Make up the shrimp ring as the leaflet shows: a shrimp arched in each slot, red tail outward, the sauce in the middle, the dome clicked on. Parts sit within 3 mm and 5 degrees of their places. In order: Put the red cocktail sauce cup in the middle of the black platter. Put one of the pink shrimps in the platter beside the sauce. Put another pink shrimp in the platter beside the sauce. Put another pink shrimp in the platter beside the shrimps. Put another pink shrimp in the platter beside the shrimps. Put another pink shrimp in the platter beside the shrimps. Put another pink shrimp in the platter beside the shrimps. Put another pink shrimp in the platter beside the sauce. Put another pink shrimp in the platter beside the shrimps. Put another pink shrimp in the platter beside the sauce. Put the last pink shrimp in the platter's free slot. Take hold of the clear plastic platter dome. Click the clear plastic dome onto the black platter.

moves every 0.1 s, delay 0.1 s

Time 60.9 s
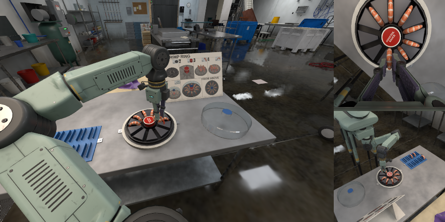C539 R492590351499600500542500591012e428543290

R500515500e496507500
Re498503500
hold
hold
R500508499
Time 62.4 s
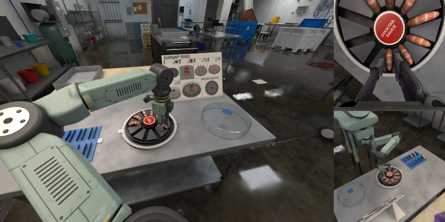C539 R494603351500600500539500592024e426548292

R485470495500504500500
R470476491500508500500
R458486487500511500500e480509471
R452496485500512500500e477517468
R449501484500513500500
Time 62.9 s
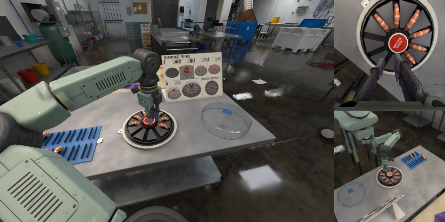C539 R481591347500600500551500586024e422546283

R450501484500513501500
R450501484499513501500e486506463
R451501484499513500500e490500461
R450501484500513500500e492502463
R451501484500513501503e495499464
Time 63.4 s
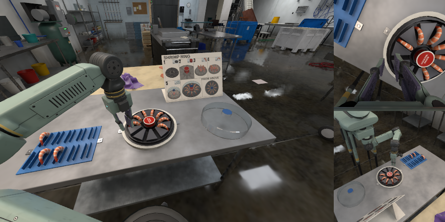C539 R453591338501600500570499571024e412552263

R450500484500513501500e497499466
R449500484500513501500e497504470
R449501484500513500500e500499471
R451501484499513500500e501498474
R452500484500513501500e500502479
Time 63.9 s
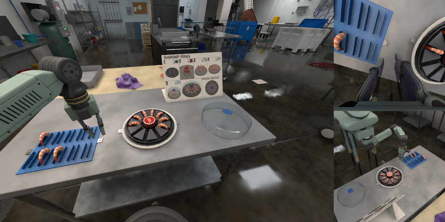C539 R426592329501600500585499552027e411553244

R450501485500513501500e503495480
R450501485500513501500e503496483
R451500484500512501500
R452503485500512501500
R457506487500511501500
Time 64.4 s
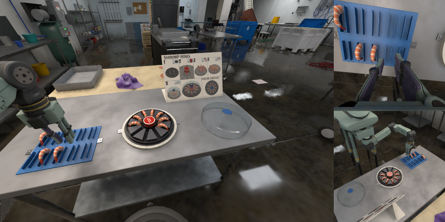C539 R400592321501600500595499531027e411554235

R471513491500508501500e500502494
R487517496500504501500e502495494
R496511499e502495497
R500504500e501498499
hold
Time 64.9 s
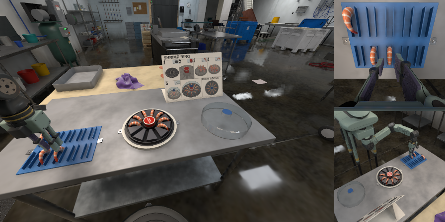C539 R389598317500600500598500521027e411555232

hold
R500508501500500500497
R500517501500500500495
R500518501
R500511500500500500485
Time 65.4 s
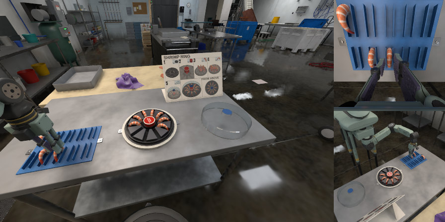C539 R389602318500600500598500521022e411556231

R500505500
R500503500
hold
hold
R500488500
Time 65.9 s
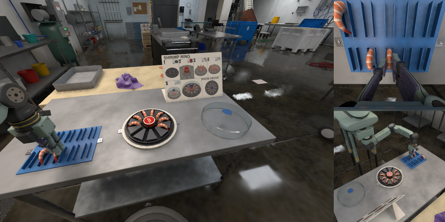C539 R389604318500600500598500521013e410558231

R501473500
R505459501
R512457503500499500500
R527469507500497500500
R542486511499496500500
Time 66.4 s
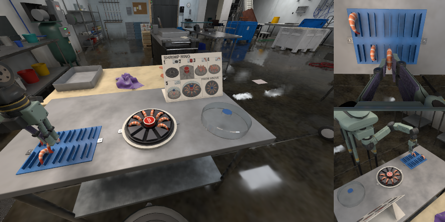C539 R393587319500600501597500523012e413550233

R549497513499496500500
R551500513500495499500
R551500513500495499500e498501512
R551500513500495499500e496505517
R551501513500495499500e499500519
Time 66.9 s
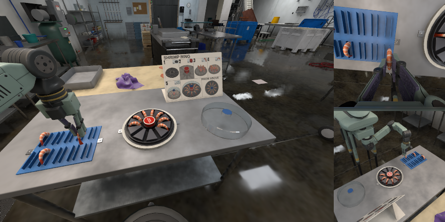C539 R420586326499600500595501531012e414545237

R551501513500495499500
R552501514500495499500e500498524
R551500513500495499500e499503529
R550501513500495499500e502498530
R551501513500495500500
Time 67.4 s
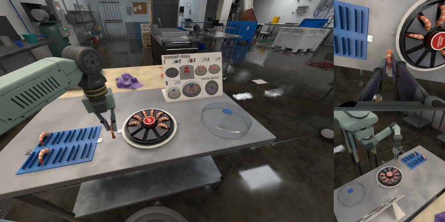C539 R447586333500600500592500540012e414544249

R552500513501496500500e507495534
R552500513501496499500e507502539
R551500514500495499500e510500540
R548502513500495499500e511504542
R544510511500496500500e510507538
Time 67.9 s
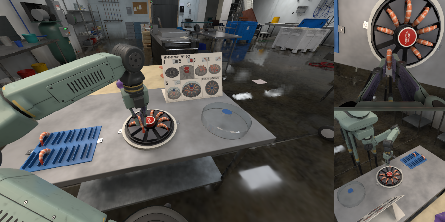C539 R475586340500600500588501548012e418542269

R534519509500497500500
R519523505
R507522502501499499500
R500513500
R499504499
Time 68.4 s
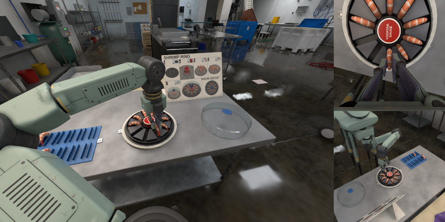C539 R487596343500600500586500552012e422545282

hold
hold
R499500501
R499501502
R499506502
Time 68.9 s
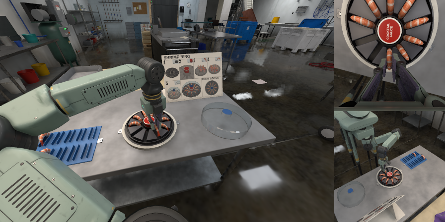C539 R487596343500600500586500552012e421545281

R500511501
R500513500
R500512499500500500512
R500508499
R500504500
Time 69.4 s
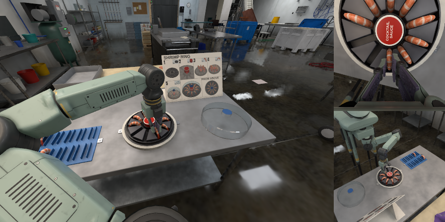C539 R487602343500600500586500552014e421547282

hold
hold
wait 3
R499486500
R496472499
R482472495500501500500
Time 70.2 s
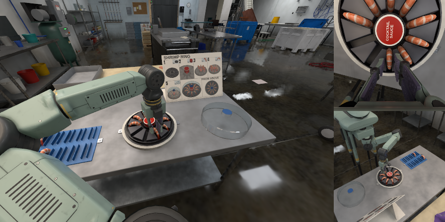C539 R486600343500600500586500551024e421547282

R466480491500503500500
R454489488500504500500
R450497488500504500500e483516467
R448501487499504500500
R448501487499505500500
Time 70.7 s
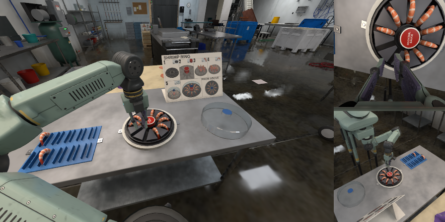C539 R468591339500600501588499547024e415549268

R448501487500505501500
R449501487500504501500e496499464
R449501487499504501500e498496466
R448500486499504501503e498501469
R449501487500505500500e502495471
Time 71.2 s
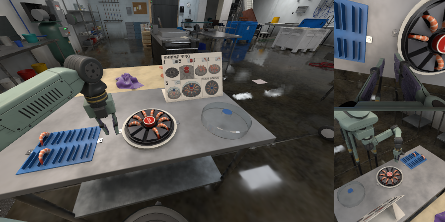C539 R440591331500600500592500540024e411553249

R449501487500505500500e503495474
R448500486500504501500
R449501487500504501500
R448501487500504501500
R450500488500504501500e503494489
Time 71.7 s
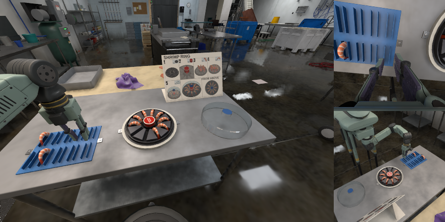C539 R412592324501600500595499532027e411554237

R449500487500504501500e504491491
R449500487500505501500
R452503488500504501500
R456507490500504501500
R471513493
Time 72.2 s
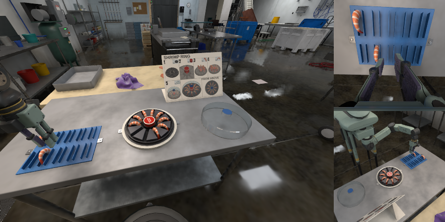C539 R385592317501600500597499524027e411554233

R486517497
R496512500
hold
hold
hold
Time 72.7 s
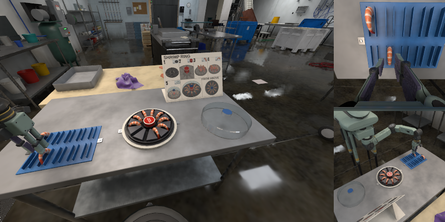C539 R377598315500600500598500522027e410557233

R501509501500500500497
R501517501500500500495
R500517500
R500511500500500500484
R500506500
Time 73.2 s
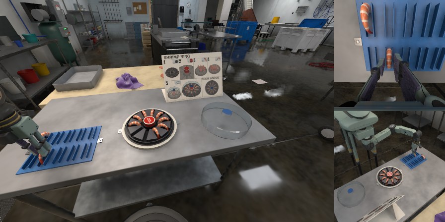C539 R377603315500600500598500522022e410560233

R500503500
hold
hold
R500487500
R501472500
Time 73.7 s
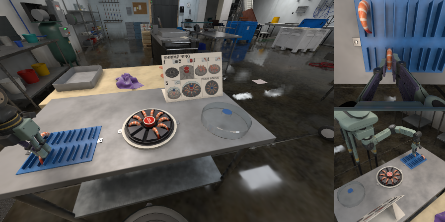C539 R377604315500600500598500522013e410560232

R505459501500501500500
R512456503
R528468508500502500500
R543486512500504500500
R550497513500505500500
